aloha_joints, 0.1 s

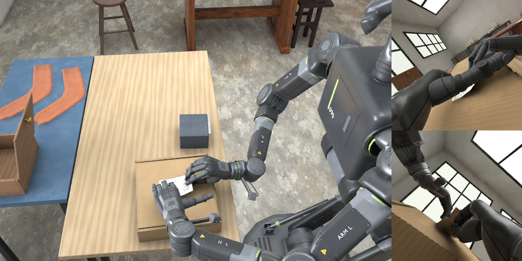R joints 26 22 -76 93 -77 -65 104, 484 -14 101, 90 8 -43, 42 11 90, 0, tips 15 41 124, 21 52 125, 4 51 125, -13 49 121, -28 49 109. L joints 48 27 -57 63 -57 48 102, 541 40 90, 7 -54 -84, -27 80 -54, 44, tips 123 -19 41, 21 -77 125, 4 -78 125, -13 -78 121, -29 -103 103. Torso joints 361. Base. Camera 509 689 1088, -4 -69 -73, -100 7 0
[0.845, 0.474, -1.003, 1.103, -0.987, 0.844, 1.789, 0.46, 0.123, -0.019, 0.041, 0.021, -0.077, 0.125, 0.004, -0.078, 0.125, -0.013, -0.078, 0.121, -0.029, -0.103, 0.103, 0.456, 0.380, -1.331, 1.619, -1.351, -1.136, 1.808, 0.00, 0.015, 0.041, 0.124, 0.021, 0.052, 0.125, 0.004, 0.051, 0.125, -0.013, 0.049, 0.121, -0.028, 0.049, 0.109, 0.361, 0.000, 0.000, 0.000]

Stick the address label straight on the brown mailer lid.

[0.844, 0.469, -1.004, 1.098, -0.988, 0.843, 1.785, 0.46, 0.124, -0.019, 0.041, 0.020, -0.078, 0.126, 0.004, -0.078, 0.125, -0.013, -0.078, 0.121, -0.028, -0.105, 0.102, 0.456, 0.381, -1.331, 1.619, -1.350, -1.136, 1.808, 0.00, 0.015, 0.051, 0.120, 0.020, 0.045, 0.123, 0.005, 0.047, 0.122, -0.012, 0.048, 0.120, -0.028, 0.050, 0.110, 0.361, 0.000, 0.000, 0.000]
